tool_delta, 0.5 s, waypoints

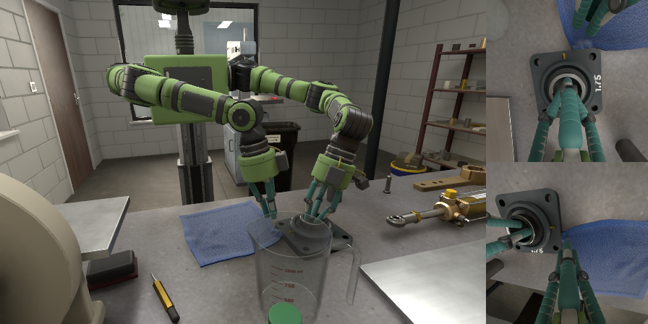R 57 302 523, 23 97 -8, -65 10 -75, 9. L 156 321 525, -35 93 -12, -66 -15 74, 29. Camera 372, -1 32 95, 100 3 0

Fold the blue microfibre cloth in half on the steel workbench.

R492501555482501488491 L493499514500494499471
